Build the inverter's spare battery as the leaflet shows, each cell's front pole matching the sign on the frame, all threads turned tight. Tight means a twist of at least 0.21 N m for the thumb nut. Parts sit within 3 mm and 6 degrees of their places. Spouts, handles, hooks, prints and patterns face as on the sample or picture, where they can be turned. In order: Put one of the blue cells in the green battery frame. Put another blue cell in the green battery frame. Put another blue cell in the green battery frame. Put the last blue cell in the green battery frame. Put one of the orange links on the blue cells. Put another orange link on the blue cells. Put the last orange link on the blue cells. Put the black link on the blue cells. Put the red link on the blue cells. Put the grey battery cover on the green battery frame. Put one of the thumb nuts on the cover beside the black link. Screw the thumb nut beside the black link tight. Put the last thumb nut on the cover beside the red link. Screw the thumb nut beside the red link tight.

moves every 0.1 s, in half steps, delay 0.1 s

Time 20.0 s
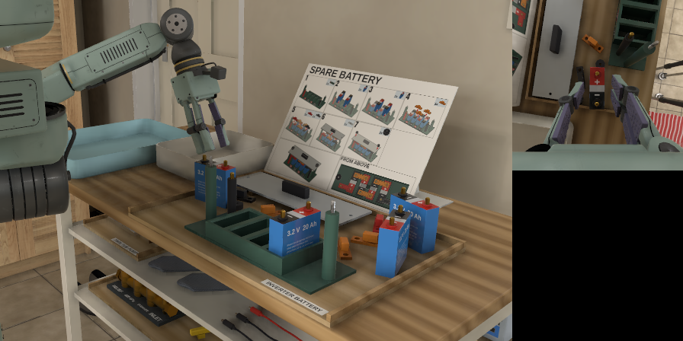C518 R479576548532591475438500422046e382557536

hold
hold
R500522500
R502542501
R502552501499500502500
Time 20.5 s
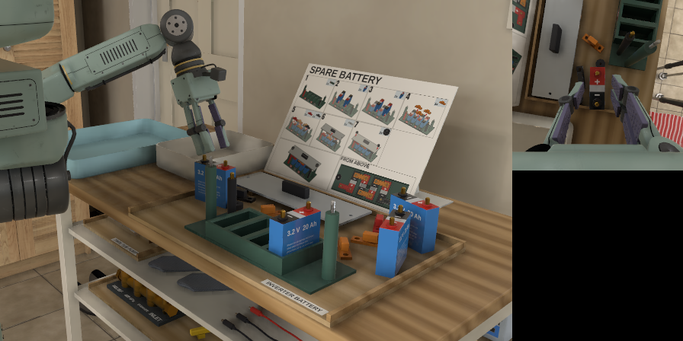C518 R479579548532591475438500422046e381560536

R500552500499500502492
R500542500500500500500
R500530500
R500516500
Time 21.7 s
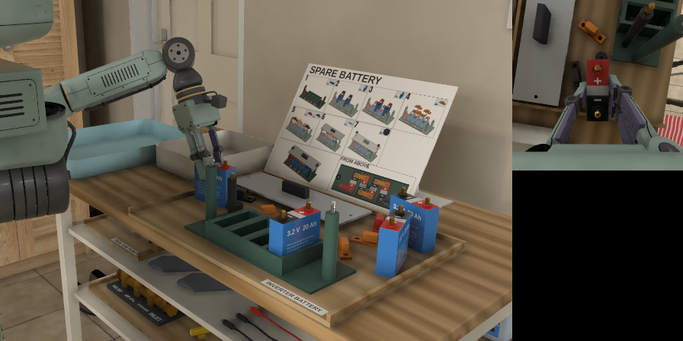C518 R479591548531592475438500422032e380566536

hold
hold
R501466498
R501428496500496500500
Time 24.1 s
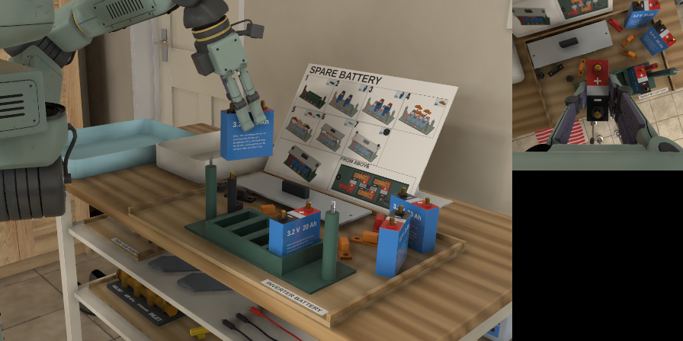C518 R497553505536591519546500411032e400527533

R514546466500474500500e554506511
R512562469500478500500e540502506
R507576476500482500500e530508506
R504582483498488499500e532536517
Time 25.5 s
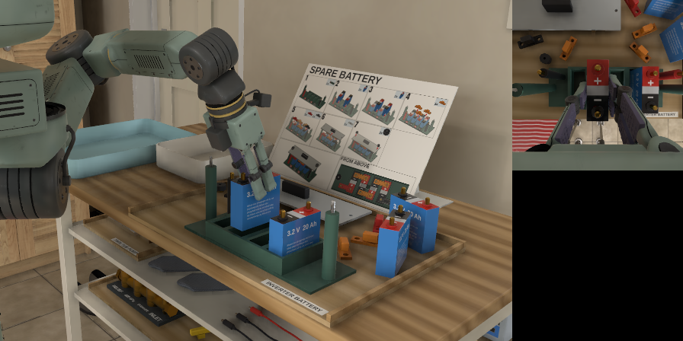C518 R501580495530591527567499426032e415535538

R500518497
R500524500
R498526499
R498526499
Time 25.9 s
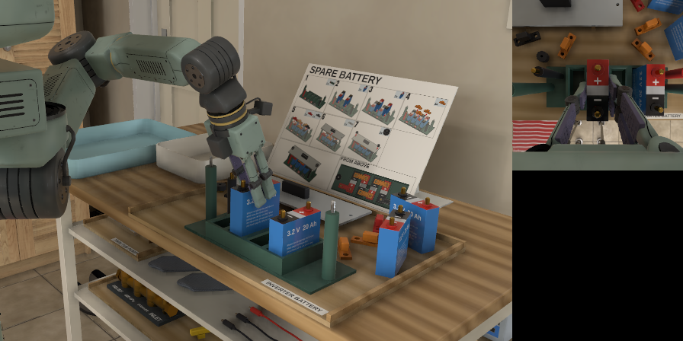C518 R501584495529592527567501426032e416536538

R498520499
R498512499
hold
hold
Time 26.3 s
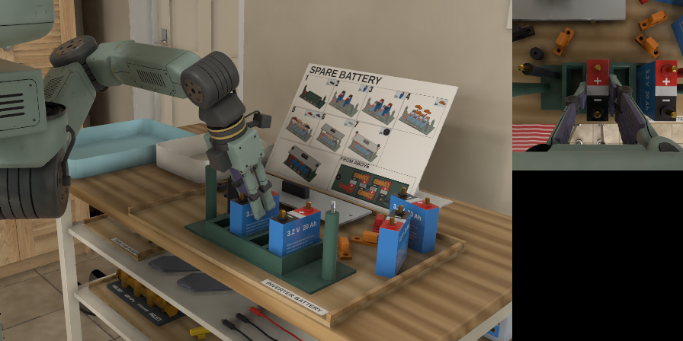C518 R501589495529592527567500426032e416537539

hold
R500500500500500500510
R500500500500500500506
hold
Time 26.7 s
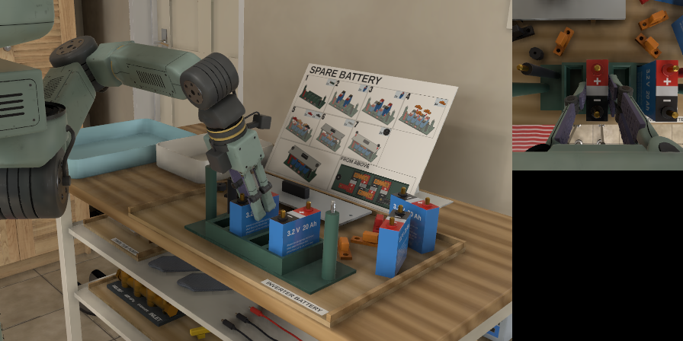C518 R501589495530591527567500426036e416537539

hold
hold
hold
R500468500
R503438500
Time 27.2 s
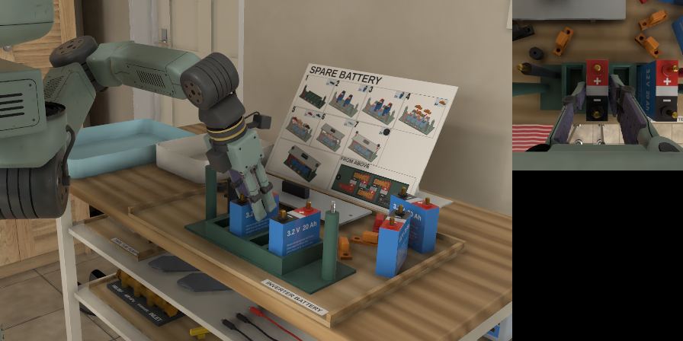C518 R501588495529592527567500426038e416537539

R513434495500498500500
R530446489500494500508
R560460481500488500500e571466482
R586468475501484498500e613486481
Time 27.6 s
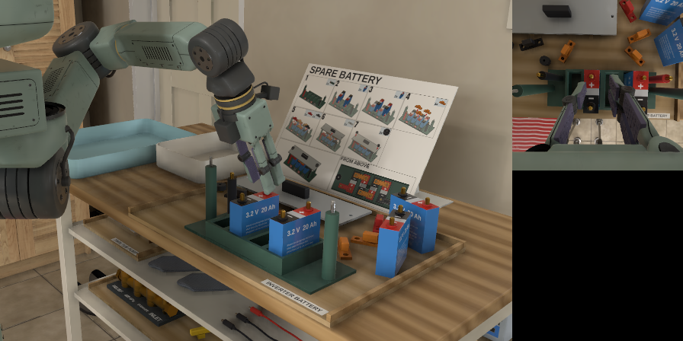C518 R506575493529592528570500428039e419531536

R602476469501482498500e625486471
R605482466501480498500e619476456
R605486466502480497500e610478447
R605490466502480497500e613506450
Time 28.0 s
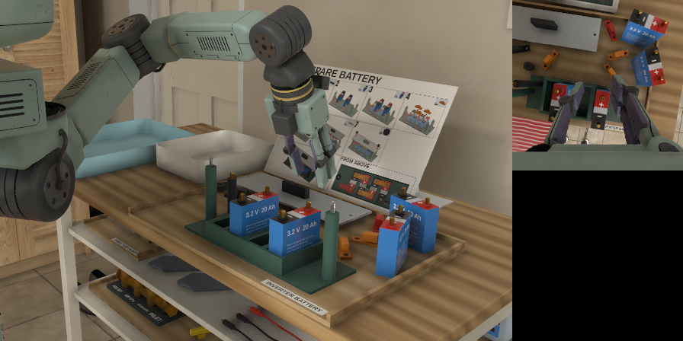C518 R530570485524591533580500440046e450525527

R606496467502480497500e614516445
R603502467502482497500e600508438
R595510469504484498500
R579520475502486497500
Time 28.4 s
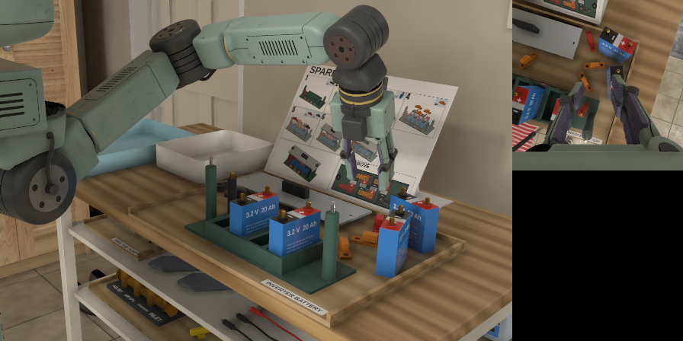C518 R550569479520591537587501451046e468527517

R554530486502490497500
R525534496
R507524500
R500512500
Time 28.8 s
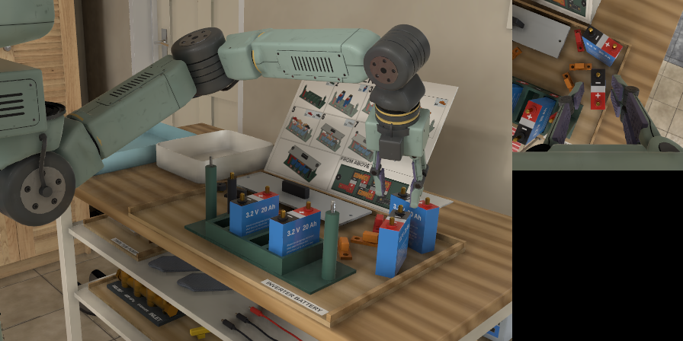C518 R559575476518590539590501457046e478530509

hold
hold
hold
R501520498498500499500
R501538498
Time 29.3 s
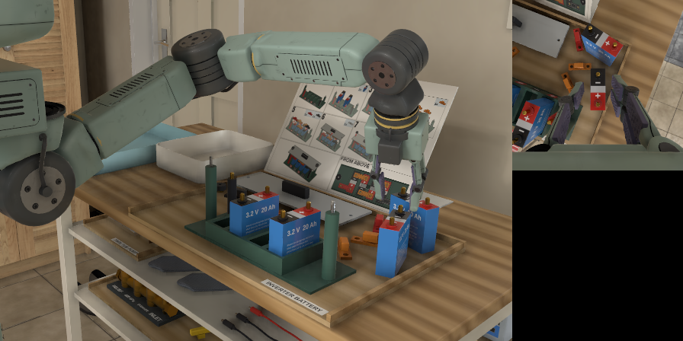C518 R559576476519590539590500456046e478530509

R500548500
R498544499500500500492
R498538499
R500524500
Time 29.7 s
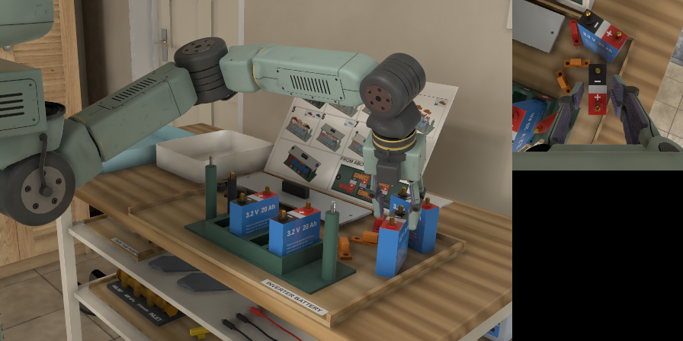C518 R559585476519590539590500456046e479534511

R500512500
hold
hold
R500500500500500500482
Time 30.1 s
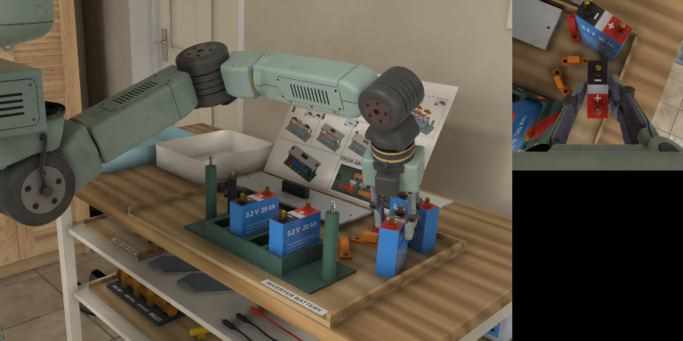C518 R559589476519590539590500456038e479536511

hold
hold
hold
hold
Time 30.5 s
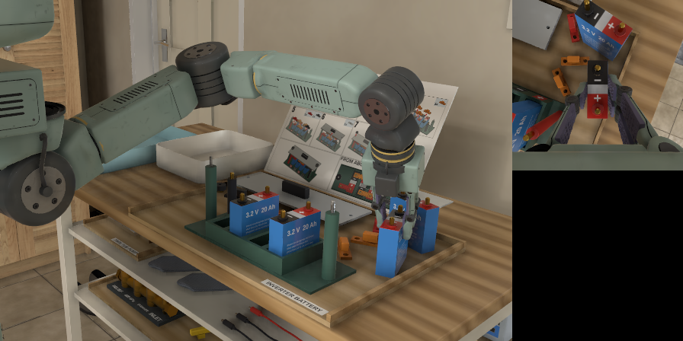C518 R559589476519590539590500456032e479536511

hold
hold
hold
R500464500
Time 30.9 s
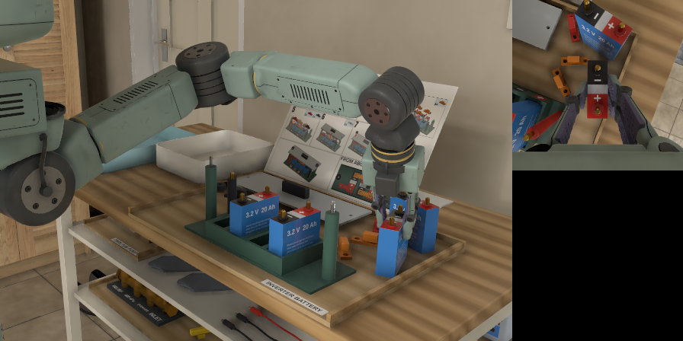C518 R559589476519590539590500456032e479536511

R497428500
R487400501501502498500
R476394503501504498500
R458404507500508500500
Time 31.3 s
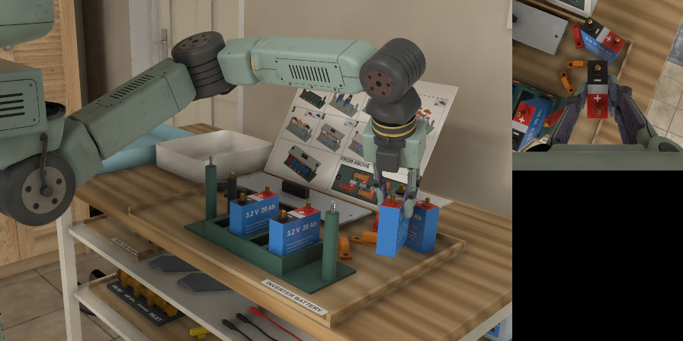C518 R558576476519590539590500456032e477530510

R442424513500512500500e450472526
R424450515501516498500
R410466517502520501500
R399474519502522501500
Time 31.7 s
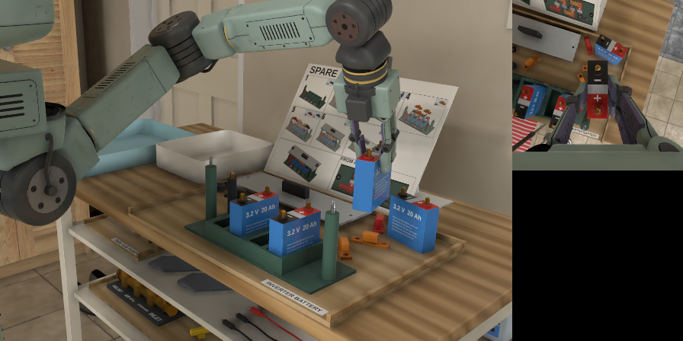C518 R546560478524590537585499448032e466523516

R396480520502522501500
R399488519499522502500
R407498518499520502500e426528546
R419522514500516503500e439538542
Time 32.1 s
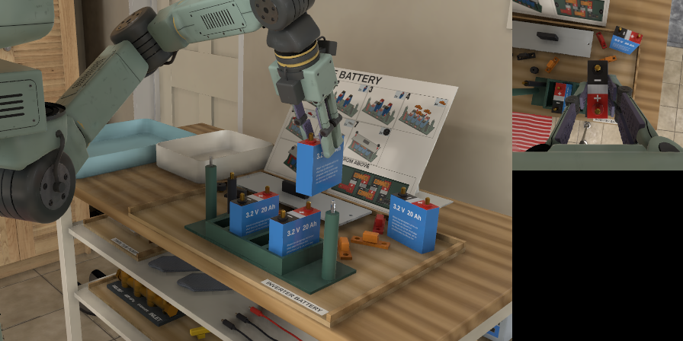C518 R525556482529590533575499434032e447524527

R439546511500512503500
R460570509500508500500
R475582504500504500500
R486574500
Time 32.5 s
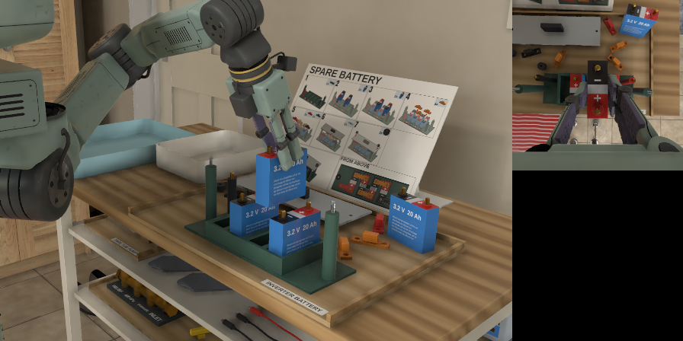C518 R511565485532590530568500427032e436532535

R494550498499502502500
R498524499
R500508500
hold
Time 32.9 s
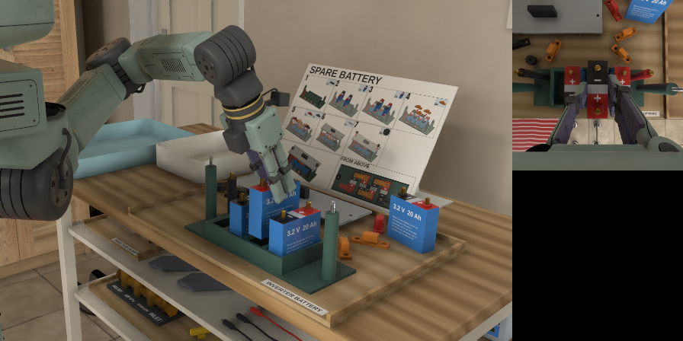C518 R509577485532590529567500426032e434538537

hold
hold
R500502500501500498500
R500508500502500497500
R498518499
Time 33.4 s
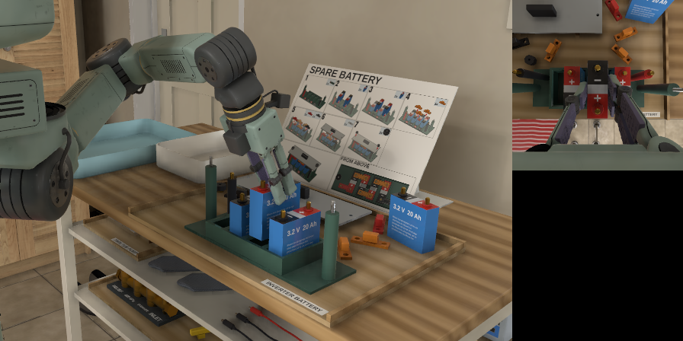C518 R509578485532590529567500426032e434538537

R498526499e504516505
R500528500
R502530501
R498520499
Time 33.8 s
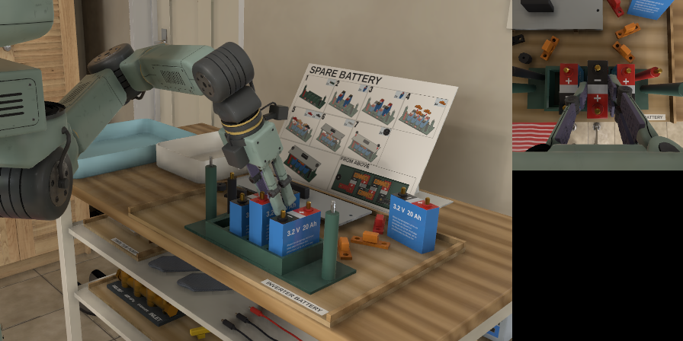C518 R509584485533589530567500426032e435541538

R498510499
R500504500
hold
hold
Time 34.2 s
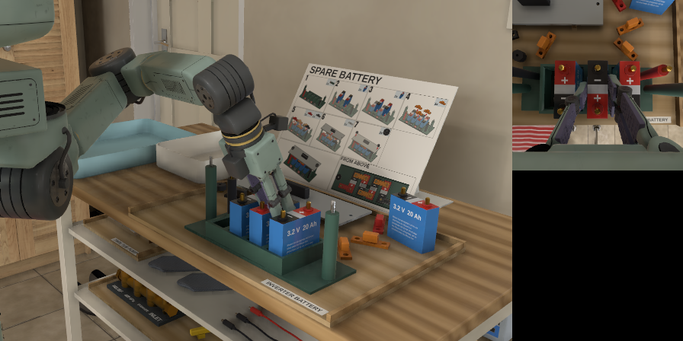C518 R509587486533590530567500426032e435542539

R500500500500500500510
R500500500500500500503
hold
hold
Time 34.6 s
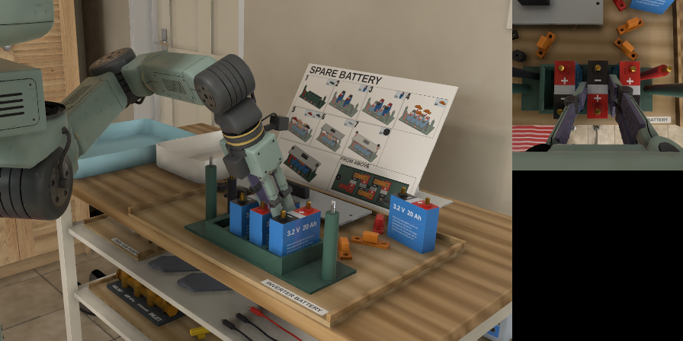C518 R509587486533590530568500426035e435542539

hold
hold
R498470499
R503442500
R521438505500502500500
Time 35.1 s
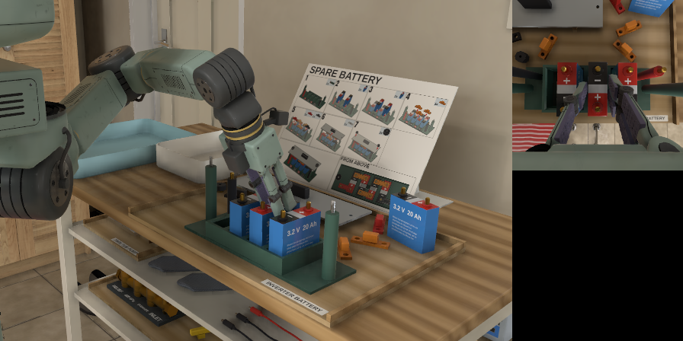C518 R509583485533590530567500426035e434541539

R546454510500504500540
R575466518502506501540
R599474523503510500540
R608480524501510498540e559504482
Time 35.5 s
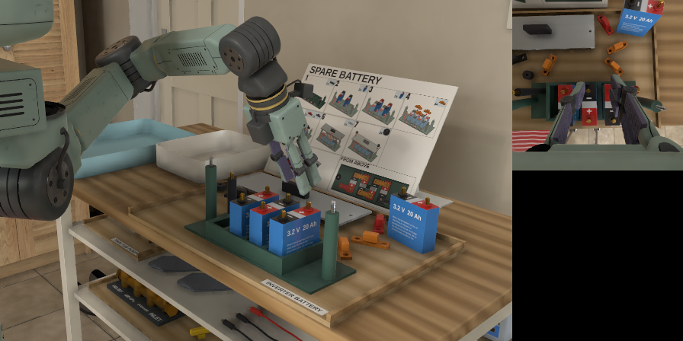C518 R522573488533590529565500424046e439537536

R608486527500510497540
R611492526500510497540
R612494525502510497537
R609498525502510497500
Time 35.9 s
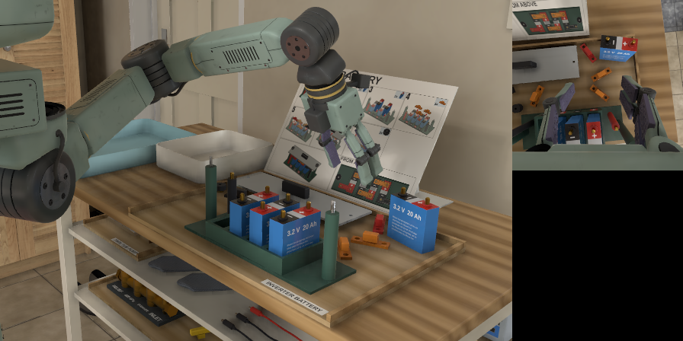C518 R545570494536590526559500419081e452537532

R611502526502510497500
R600512524502510497500
R587522519502508497500
R557530513
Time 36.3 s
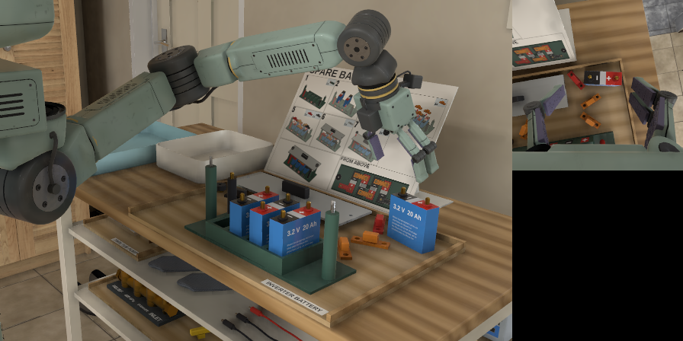C518 R568571499538589524553500415104e465539525

R527534507500502497500
R508524503
R503510500
hold
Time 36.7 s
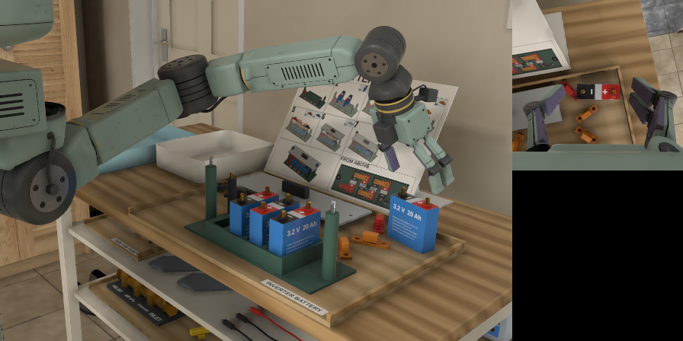C518 R573577500539589524552500415104e470542523

R500502500
hold
hold
R498522499500502500500
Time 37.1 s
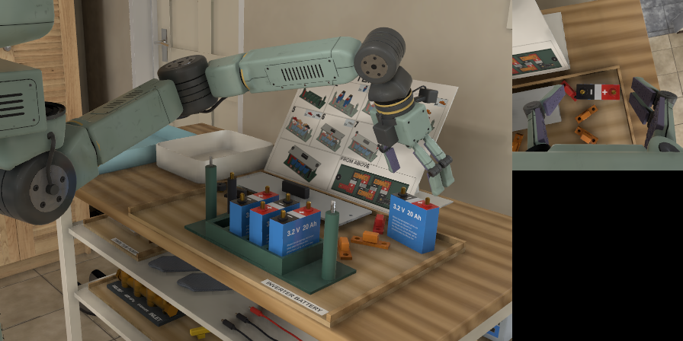C518 R574577500539589524552500414104e469543523

R498544499
R500556500
R502554501500500500492
R500544500
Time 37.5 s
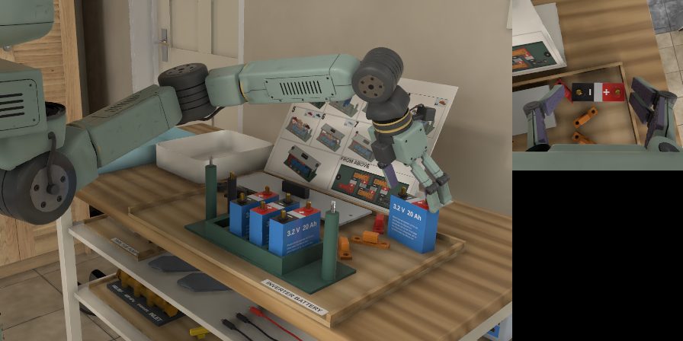C518 R573588500539589523551500414104e469548525

R500530500
R498516499
hold
hold
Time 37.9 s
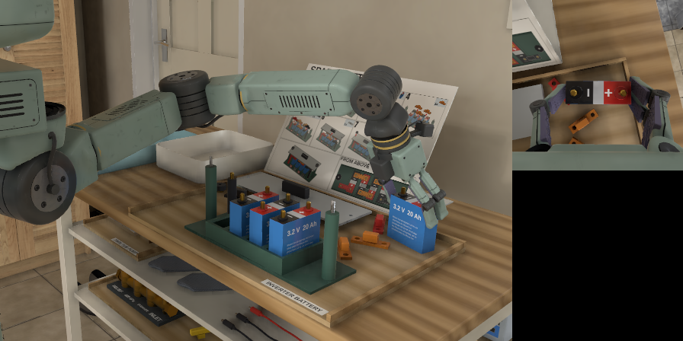C518 R573592500539589523551500414096e469550526

R500500500500500500481
hold
hold
hold
hold
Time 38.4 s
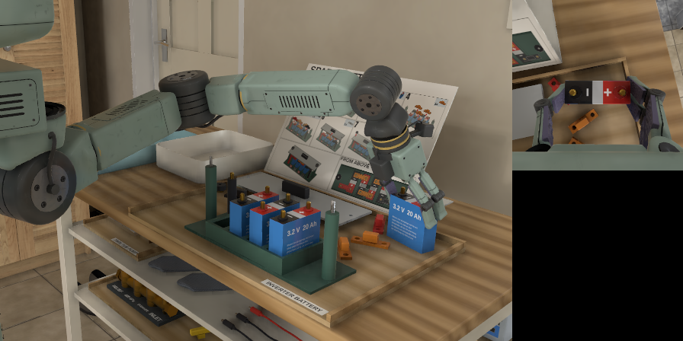C518 R573592500540589523551500414090e469550526

hold
hold
hold
R494472501500502500500
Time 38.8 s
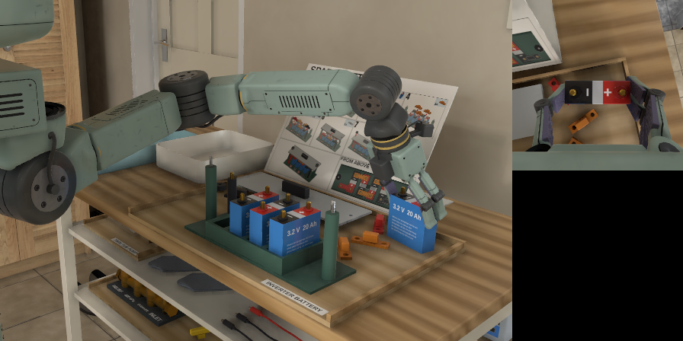C518 R573592500540589523551500414090e469550526

R484444501500508500500e487482505
R464428502501518498500
R442430503501528498500
R429438504500534500500
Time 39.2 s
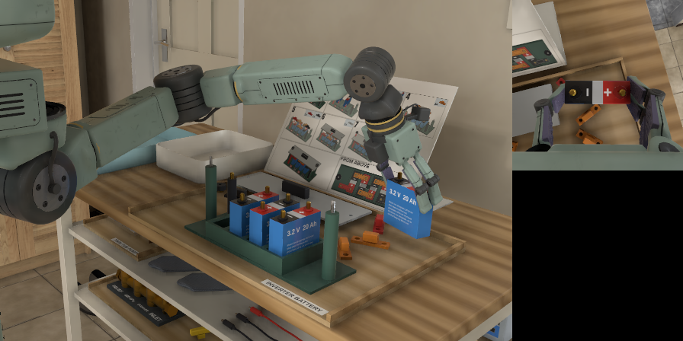C518 R569583500541589521545500411090e465547528

R424446503499536502500
R424452503500538500500
R423456505500538500500
R422460504500538500500
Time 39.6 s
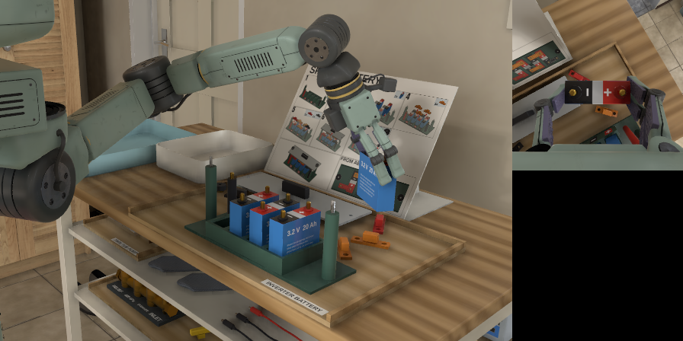C518 R554572501545589509520500402090e449545535

R422462504500538500500
R422462504500538500500
R421462505500540500500e448524515
R420468503500540500500
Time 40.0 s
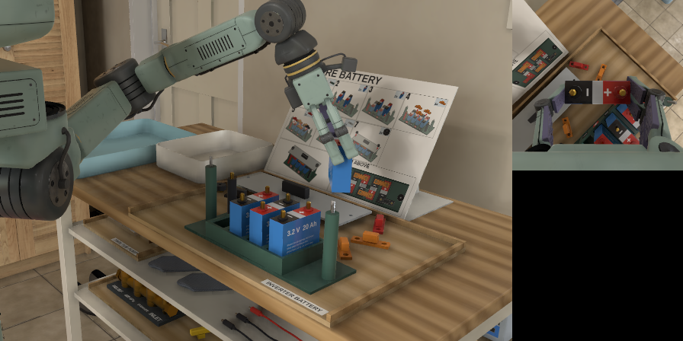C518 R537564502546589496491500400090e435548540

R420472503499538502500
R422476504500538503500
R423482505500538500500
R424490503500536500500
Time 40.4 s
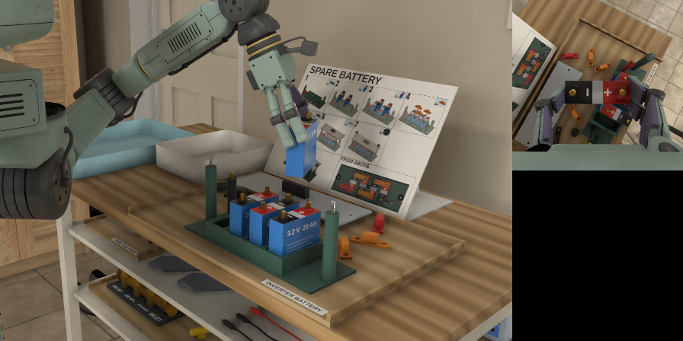C518 R520558503543589483463500407090e424554543

R427500503500536500500e452520503
R434510503500532500500e446516501
R441522505499528502500e435510499
R449536503499526502500e439514496
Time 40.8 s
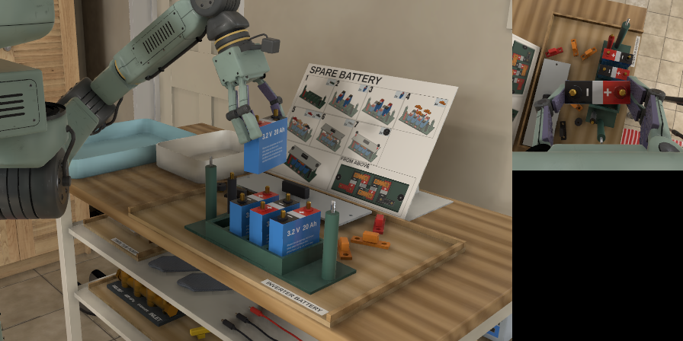C518 R504558504537589473440501420090e413559543

R454552502500522500500e449534496
R467568502500516500500
R479574502499512502500
R487564501
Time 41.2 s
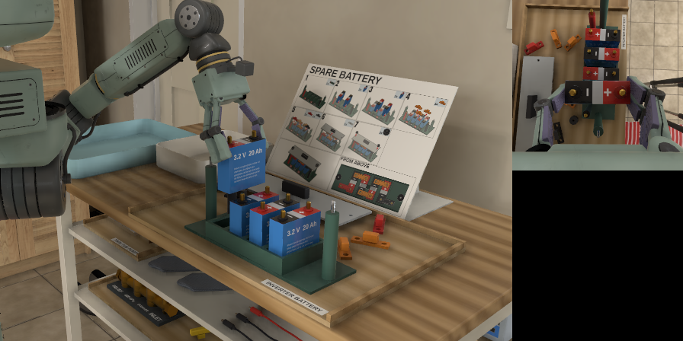C518 R495570504533589467428501430090e402567543

R494548501500502500500
R498524499
R499508502
hold
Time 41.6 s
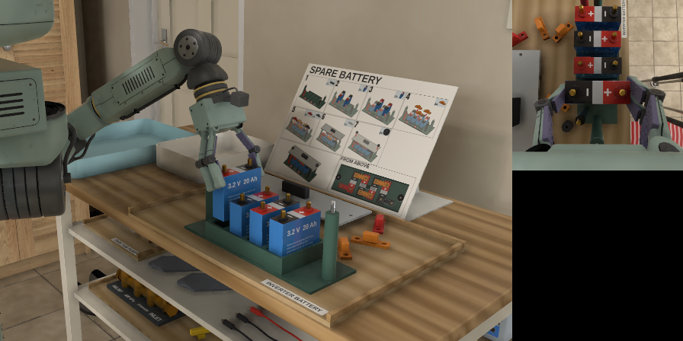C518 R493581504531589466426500433090e399575542

hold
hold
R500502500
R500508500500502500500
R497518500
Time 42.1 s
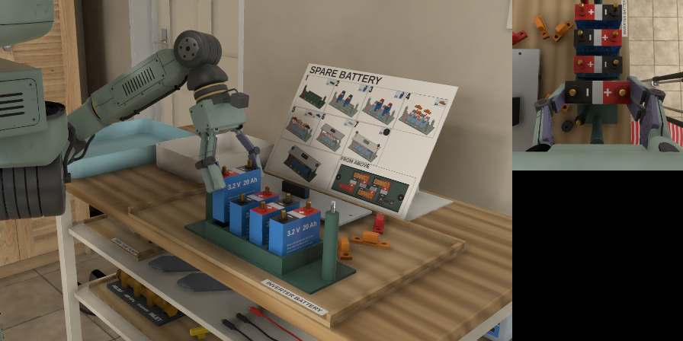C518 R493582505531589466426500433090e399576542

R497526500
R500528500
R500526500
R500520500
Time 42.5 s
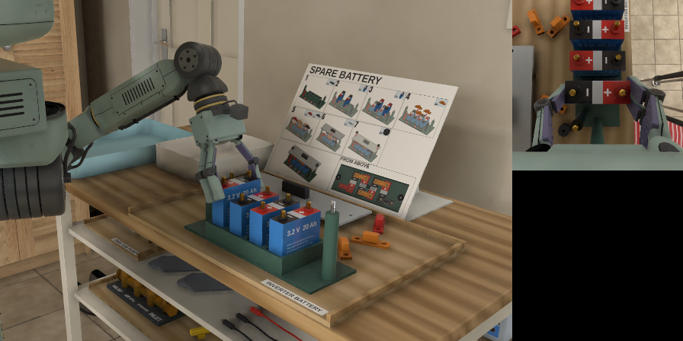C518 R493587505531589466426500433090e398580541

R499512502
hold
hold
R498500499502500501510
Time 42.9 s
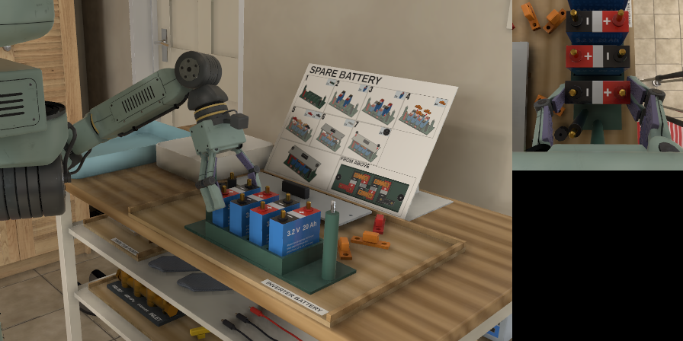C518 R493591505531589466426500433090e397582540

R498500499502500501506
hold
hold
hold
